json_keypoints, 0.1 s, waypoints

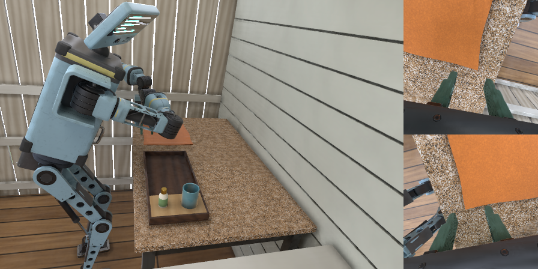R 316 78 75, 0 -1 -100, 100 -8 0, 46. L 331 337 77, 1 0 -100, -100 6 0, 46. Base. Camera 117 -1199 699, 34 84 -43, 94 -32 13
{"right": {"points": [315.8, 79.4, 194.8, 283.0, 80.2, 74.7, 348.8, 75.2, 74.8]}, "left": {"points": [330.6, 337.0, 196.9, 298.3, 339.2, 76.7, 364.0, 335.2, 77.0]}, "base": [0.0, 0.0, 0.000]}

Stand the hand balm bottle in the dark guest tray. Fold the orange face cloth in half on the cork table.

{"right": {"points": [315.9, 79.3, 184.8, 283.1, 80.0, 64.8, 348.9, 75.0, 64.9]}, "left": {"points": [329.1, 332.0, 187.0, 296.7, 334.4, 66.9, 362.4, 330.6, 67.1]}, "base": [0.0, -0.1, 0.000]}
